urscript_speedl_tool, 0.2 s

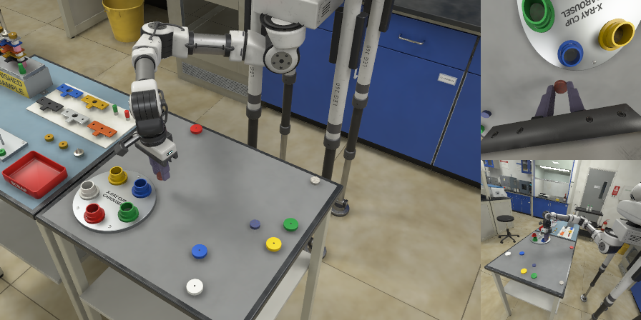R -206 904 912, 4 100 4, -73 0 68, 24. Base. Camera 972, 0 69 73, 100 0 0

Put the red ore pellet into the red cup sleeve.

speedl(in_tool([0.232, 0.061, -0.035, 0.00, 0.00, 0.00]), a=5)
rq_move(206)
set_base([0.000, 0.000, 0.00])
